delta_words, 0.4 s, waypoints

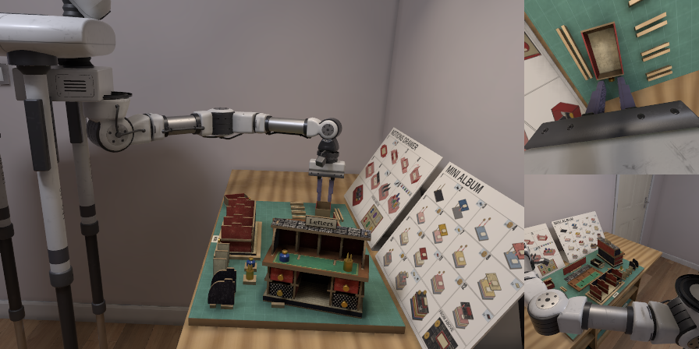R 218 450 1248, -1 100 -7, -98 0 18, 22. Base. Camera 506, 1 29 96, 100 -3 0

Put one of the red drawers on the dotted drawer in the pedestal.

R down 17 close 22 B500501500
